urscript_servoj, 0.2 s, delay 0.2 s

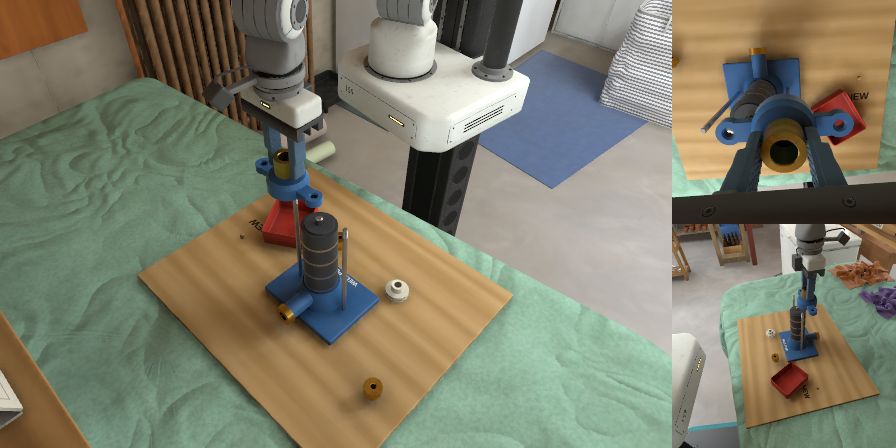R joints -28 25 101 0 54 19, 523 243 1094, -1 0 -100, 15 -99 0, 36. Torso joints 591. Camera 814 734 1538, -43 -56 -71, -79 61 0
servoj([-0.4802, 0.4387, 1.7688, 0.0064, 0.9402, 0.3241])
rq_move(172)
set_torso([0.591])

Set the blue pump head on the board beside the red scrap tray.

servoj([-0.3290, 0.5026, 1.7990, -0.0019, 0.8432, 0.1599])
rq_move(255)
